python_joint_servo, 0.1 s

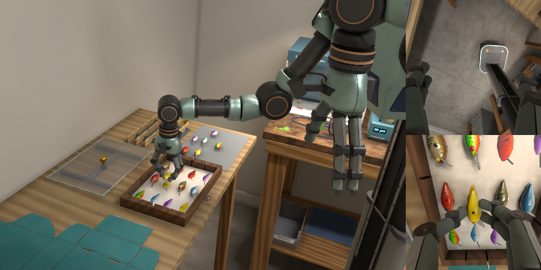R joints 24 1 64 1 -88 -154, 547 -246 48, 0 0 -100, -90 44 0, 16, tips 0 -17 145, 12 15 146, -12 17 147. L joints 12 117 140 -63 78 -46, 314 326 461, 0 0 -100, 0 -100 0, 126, tips 0 75 145, 12 -74 147, -12 -74 147. Torso joints 934. Base. Camera 576 833 763, -11 -88 -46, -99 9 7
right.servo_j([0.424, 0.020, 1.122, 0.021, -1.540, -2.692])
right.gripper.move(0.016)
right.move_thumb(0.000, -0.017, 0.145)
right.move_index(0.012, 0.015, 0.146)
right.move_middle(-0.012, 0.017, 0.147)
left.servo_j([0.206, 2.036, 2.443, -1.106, 1.365, -0.797])
left.gripper.move(0.126)
left.move_thumb(0.000, 0.075, 0.145)
left.move_index(0.012, -0.074, 0.147)
left.move_middle(-0.012, -0.074, 0.147)
torso.move(0.934)
base.move(0.000, 0.000, 0.000)

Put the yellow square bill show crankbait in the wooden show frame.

right.servo_j([0.423, 0.021, 1.122, 0.022, -1.538, -2.692])
right.gripper.move(0.002)
right.move_thumb(0.000, -0.004, 0.140)
right.move_index(0.012, 0.007, 0.143)
right.move_middle(-0.012, 0.006, 0.143)
left.servo_j([0.203, 2.037, 2.441, -1.107, 1.364, -0.799])
